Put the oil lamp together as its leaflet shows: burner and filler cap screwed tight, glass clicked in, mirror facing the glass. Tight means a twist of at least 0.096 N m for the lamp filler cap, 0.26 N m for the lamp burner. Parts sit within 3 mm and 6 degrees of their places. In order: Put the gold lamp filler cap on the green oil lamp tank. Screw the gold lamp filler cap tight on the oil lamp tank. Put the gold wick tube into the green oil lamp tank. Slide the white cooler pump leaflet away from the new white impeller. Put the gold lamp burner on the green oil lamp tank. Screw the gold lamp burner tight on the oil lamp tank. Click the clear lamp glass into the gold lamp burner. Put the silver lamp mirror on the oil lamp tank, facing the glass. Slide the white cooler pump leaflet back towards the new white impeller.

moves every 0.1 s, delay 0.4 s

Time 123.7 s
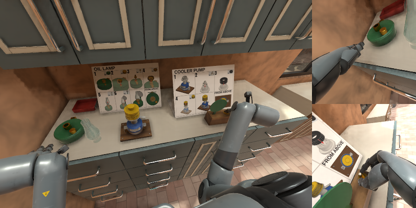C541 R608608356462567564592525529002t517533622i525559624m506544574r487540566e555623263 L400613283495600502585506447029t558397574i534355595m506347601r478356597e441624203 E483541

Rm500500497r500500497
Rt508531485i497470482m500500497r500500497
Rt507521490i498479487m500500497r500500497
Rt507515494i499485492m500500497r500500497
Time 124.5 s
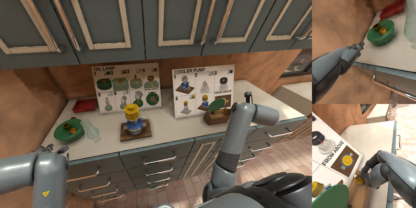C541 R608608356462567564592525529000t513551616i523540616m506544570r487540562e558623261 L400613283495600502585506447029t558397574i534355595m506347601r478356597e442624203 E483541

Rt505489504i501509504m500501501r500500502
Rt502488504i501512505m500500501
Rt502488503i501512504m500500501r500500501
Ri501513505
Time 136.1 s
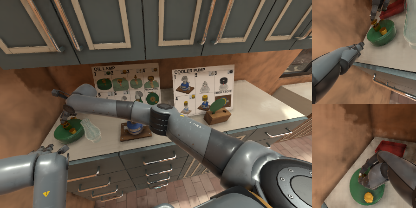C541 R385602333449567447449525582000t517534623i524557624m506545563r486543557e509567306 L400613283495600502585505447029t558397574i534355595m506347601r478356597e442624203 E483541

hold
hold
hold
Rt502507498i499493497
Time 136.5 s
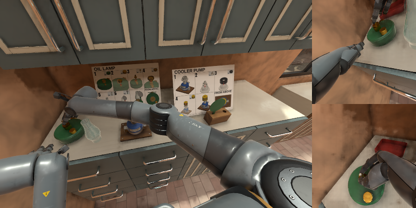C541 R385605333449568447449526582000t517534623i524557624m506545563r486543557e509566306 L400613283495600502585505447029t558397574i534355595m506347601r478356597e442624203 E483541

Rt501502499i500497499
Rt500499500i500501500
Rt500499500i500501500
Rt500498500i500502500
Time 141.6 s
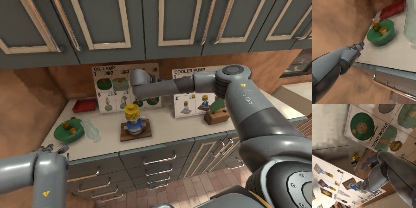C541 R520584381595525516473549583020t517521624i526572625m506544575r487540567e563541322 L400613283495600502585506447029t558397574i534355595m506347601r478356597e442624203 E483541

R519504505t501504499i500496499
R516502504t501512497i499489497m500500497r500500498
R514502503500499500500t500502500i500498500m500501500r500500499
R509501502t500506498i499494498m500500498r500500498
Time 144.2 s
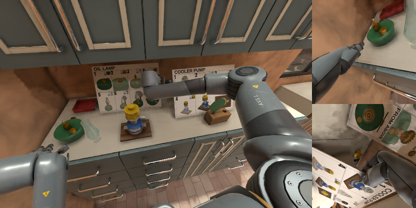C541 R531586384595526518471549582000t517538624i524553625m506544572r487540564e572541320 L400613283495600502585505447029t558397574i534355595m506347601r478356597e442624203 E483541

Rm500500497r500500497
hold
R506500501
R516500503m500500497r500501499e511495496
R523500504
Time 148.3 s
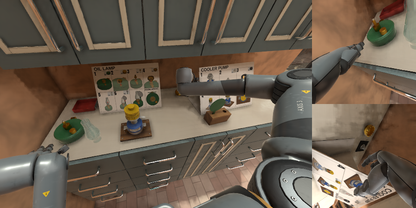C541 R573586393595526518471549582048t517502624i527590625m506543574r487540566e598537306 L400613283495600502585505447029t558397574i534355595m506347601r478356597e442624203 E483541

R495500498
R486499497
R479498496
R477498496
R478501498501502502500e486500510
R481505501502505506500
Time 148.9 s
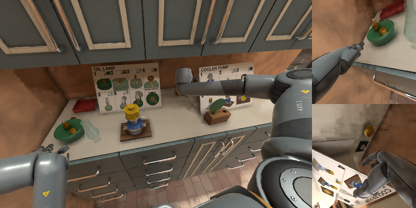C541 R571586392595526518471549582050t517500624i528591625m506544575r487540566e597537307 L400613283495600502585506447029t558397574i534355595m506347601r478356597e441624203 E483541

R483508506504508511500
R485512511505510515500
R487513516506511517500
R489514519506512518500
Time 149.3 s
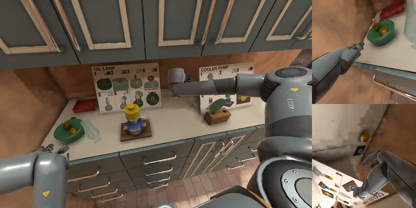C541 R562586391595528516472548583050t517500624i528591625m506544575r487540566e593538310 L400613283495600502585506447029t558397574i534355595m506347601r478356597e442624203 E483541

R491513522507512520500
R493512523507512520500
R495511523507512519500
R496510522507512519500
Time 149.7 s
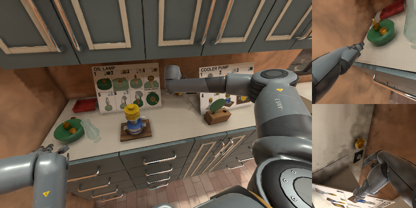C541 R555592396588547505476536590050t517500624i528591625m506544575r487540566e587541314 L400613283495600502585506447029t558397574i534355595m506347601r478356597e442624203 E483541

R498510522508512520500
R498509521508511520500
R499508520507511519500e497505503
R499507519507512519500e496503503
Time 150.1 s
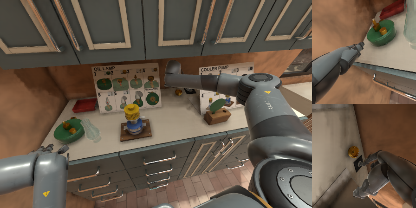C541 R552598406571570495486521597050t517501624i528591625m506544575r487540566e582545317 L400613283495600502585506447029t558397574i534355595m506347601r478356597e442624203 E483541

R499506519508512519500e498505500
R498507517507512519500
R499507515506511518500
R499506514506510516500
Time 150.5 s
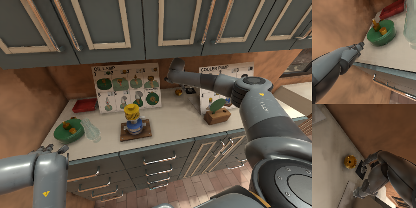C541 R550602414546588492499509600050t517501624i528591625m506544575r487540566e579548318 L400613283495600502585506447029t558397574i534355595m506347601r478356597e441624203 E483541

R499504512505508514500
R499504509504507511500
R499503507504506509500
R499503506503505507500
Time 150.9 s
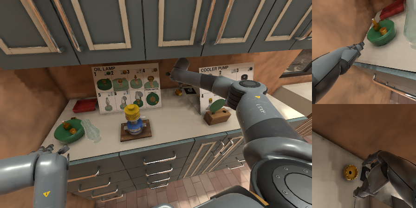C541 R548606422519598495516502599050t517501624i528591625m506544575r487540566e578552319 L400613283495600502585505447029t558397574i534355595m506347601r478356597e442624203 E483541

R500502504502503505500
hold
hold
hold
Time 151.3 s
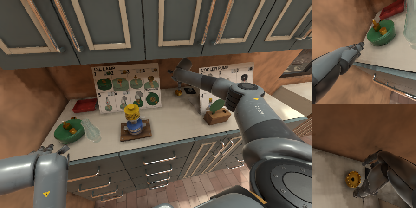C541 R547608426503600499526500597050t517501624i528591625m506544575r487540566e577554319 L400613283495600502585505447029t558397574i534355595m506347601r478356597e442624203 E483541

R500499500
hold
R500499500
hold
R500499500
hold
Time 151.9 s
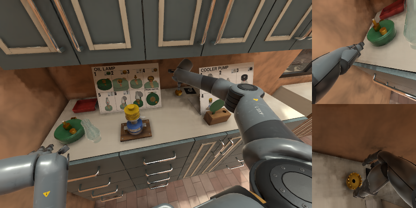C541 R547608427500600500527500596050t517501624i528591625m506544575r487540566e577555319 L400613283495600502585505447029t558397574i534355595m506347601r478356597e442624203 E483541

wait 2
Rt500499499i500503500m500500504
Rt500495499i501508500m500505522
Rt500490499i501509500m500527543
Rt500488499i501509499m500552544
Ri501508499m500553527
Rm500539508
Rm500519499
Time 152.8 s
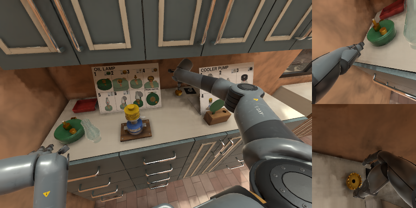C541 R547608427500600500527500596053t517499623i528594625m506543581r487540566e577555319 L400613283495600502585505447029t558397574i534355595m506347601r478356597e442624203 E483541

Rm500508499
hold
Rm500501500
R500505500t500511502i499494501m500494500
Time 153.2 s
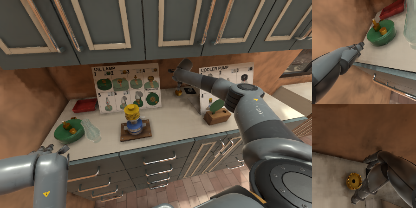C541 R547608427500600500527500596096t516488622i529606624m506599625r487540566e577555319 L400613283495600502585505447029t558397574i534355595m506347601r478356597e442624203 E483541

R500515499t500516502i499489501m500488500
R500522499i499489500m500488500
R500523499t500504500i499492499m500489500
R500521500t500502499i500499499m500495500
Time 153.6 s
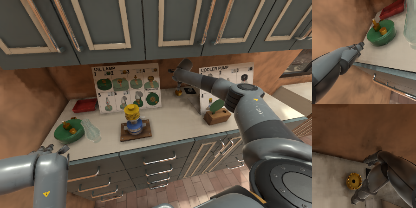C541 R547608427500600500527500596096t516488622i529605624m506607624r487540566e577555319 L400613283495600502585505447029t558397574i534355595m506347601r478356597e442624203 E483541

R500518500t500500499m500499500
R500513500t500508500i500497500m500498500r500500499
Rt500501500i500498500r500500501
Rt500506500i500497500m500497500r500501500
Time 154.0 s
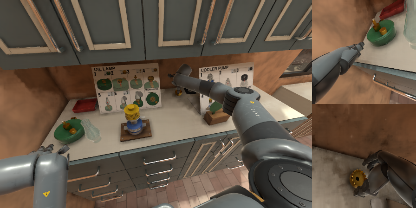C541 R547617426500600500527500596073t517502624i528592625m506592624r487540566e576558319 L400613283495600502585505447029t558397574i534355595m506347601r478356597e442624203 E483541

R501500499t500498500i500499500m500499500r500500501
hold
hold
Rt500498500
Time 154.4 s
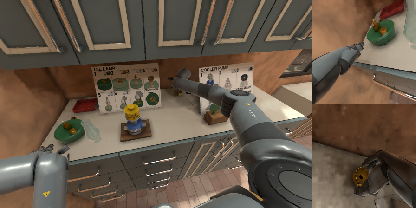C541 R547622426500600500527500596067t517506624i528590625m506590624r487540566e575561319 L400613283495600502585505447029t558397574i534355595m506347601r478356597e442624203 E483541

Rt500503500i500497500m500497500
R499501500t500509500i499492500m500492500
R499502500t500512500i499488500m500488500
R500503500t500507500i500497500m500497500r500500499
Rt501516498i499493499m500493498r500500497
Rt502526495i499489498m500489497
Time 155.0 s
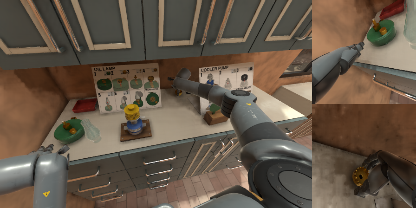C541 R547622426500600500527500596067t517505624i527589625m506589624r487540567e576561318 L400613283495600502585505447029t558397574i534355595m506347601r478356597e442624203 E483541

Rt502528494i499487498m500487497r500500497
Rt502529494i499484498m500485497r500500497
Rm500484497r500500497
Rr500500497
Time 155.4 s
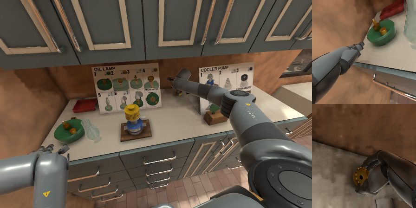C541 R547622426500600500527500596052t517513624i527582625m506582624r487540566e575562319 L400613284495600502585505447029t558397574i534355595m506347601r478356597e442624203 E483541

Rt503527494i499486498m500486497r500500497
Rt503526495i499487499m500487498
Rt502524496i499488499m500488498r500501497
Rt502522496i499489499m500489498
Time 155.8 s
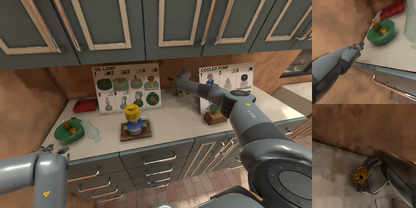C541 R547622426500600500528500596049t516515624i527580624m506581624r487540562e575562319 L400613284495600502585505447029t558397574i534355595m506347601r478356597e442624203 E483541

Re500507499
Rt502521497r500501499e498515499
Re496519498
Re494521497
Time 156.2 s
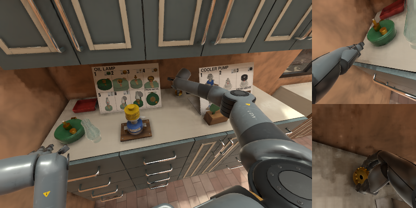C541 R547622427500600500528500596050t516514624i527581625m506581625r487541558e575561319 L400613284495600502585505447029t558397574i534355595m506347601r478356597e442624203 E483541

R499502500e492521497
Rt502523496i499488499r500501500e490520497
Re488519497
Re487518497
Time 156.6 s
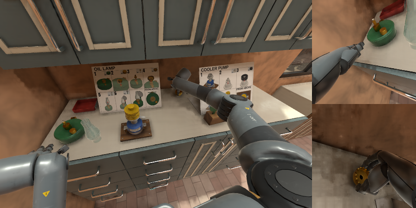C541 R547622427500600500528500596050t516514624i527580625m506581625r487542557e574566318 L400613284495600502585506447029t558397574i534355595m506347601r478356597e442624203 E483541

Re485517497
Re484515497
Re483513497
Re482511498
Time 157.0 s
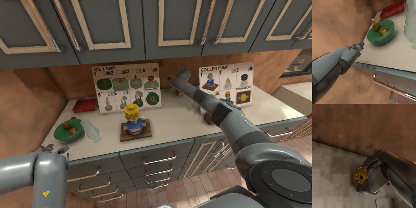C541 R547622427499600500528500596050t516514624i527580625m506581625r486543557e570574317 L400613284495600502585506447029t558397574i534355595m506347601r478356597e442624203 E483541

hold
R500503499
hold
hold
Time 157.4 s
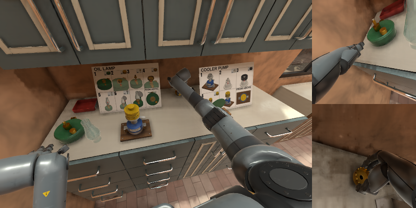C541 R547622427499600500527500596050t516514624i527580625m506581625r486543557e564580315 L400613283495600502585506447029t558397574i534355595m506347601r478356597e442624203 E483541

R500489500
R499477498499499500500
R497470491500498500500
R495474480501496500500
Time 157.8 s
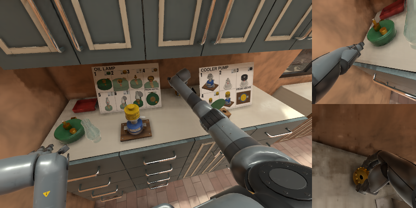C541 R547622427500600501528499596050t516514624i527580625m506581625r486543557e562582315 L400613283495600502585505447029t558397574i534355595m506347601r478356597e442624203 E483541

R493479466502492500500
R491482455502489500500
R489483446502486500500
R489481440503484501500t504523496
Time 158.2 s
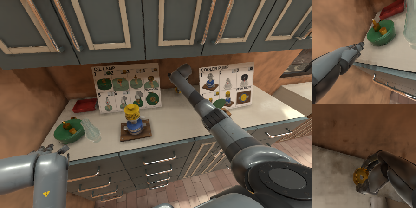C541 R546613423500600500526500597050t516514624i527580625m506581625r486543557e564582315 L400613283495600502585505447029t558397574i534355595m506347601r478356597e442624203 E483541

R489480438503481501500
R489478439502479501500
R489475441501477500500
R490473443500476499500
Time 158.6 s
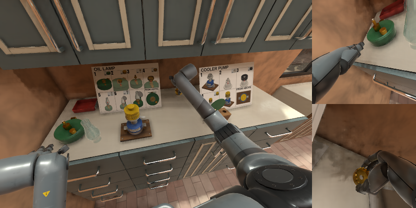C541 R542605404499600505509495600050t516514624i527580625m506581625r486543557e576593304 L400613283495600502585505447029t558397574i534355595m506347601r478356597e442624203 E483541

R489470444498476499500
R488468445496477498500
R489468448496479497500
R490469453496481498500e513485506
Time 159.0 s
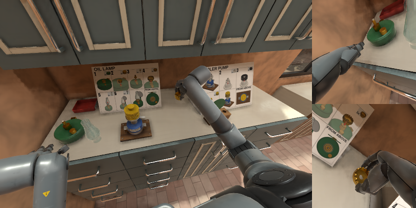C541 R538595378497600509478490597050t517514624i527580625m506580625r486543557e587600291 L400613283495600502585505447029t558397574i534355595m506347601r478356597e442624203 E483541

R491474459496485498500e522477505
R493479465496489498500e524473503
R494484473497492499500t501523495e520476501
R495488480497494500500e515481500
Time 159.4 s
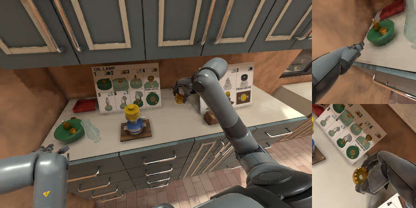C541 R534582356498600505448494585050t517514624i527580625m506580625r486543557e592599288 L400613283495600502585505447029t558397574i534355595m506347601r478356597e442624203 E483541

R497494489e508489500
hold
hold
Rt502522497
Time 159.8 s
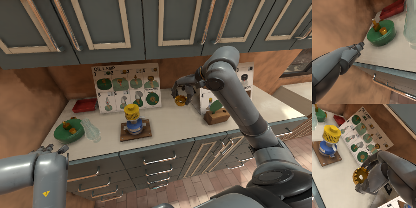C541 R531574342500600501436499576050t517514624i527580625m506581625r486543557e601589289 L400613284495600502585506447029t558397574i534355595m506347601r478356597e441624203 E483541

L501498501
Rt502521497i499489499 L504491509501504503500
Rt502520497i499490499m500490498 L508482519503508508500
L511475527504511511500
